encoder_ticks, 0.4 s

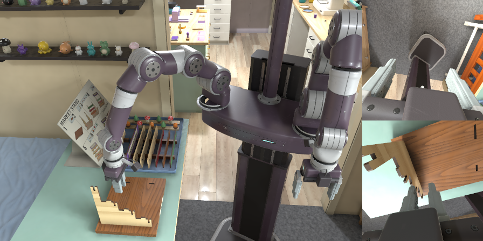R joints 24 49 16 86 1 28 47, 466 -368 202, 1 0 -100, -95 -31 -1, 23. L joints 17 1 29 135 -1 16 9, 269 253 313, 0 0 -100, 43 -90 0, 94. Torso joints 950. Base. Camera 999 246 1054, -69 -43 -59, -51 86 -4
2323,2607,2228,3028,2055,2369,2586,23,2240,2054,2373,3582,2040,2233,2155,94,950,0,0,2048

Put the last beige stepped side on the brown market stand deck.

2456,2580,2210,3120,2053,2331,2649,26,2241,2038,2410,3560,2041,2233,2154,94,953,0,0,2048
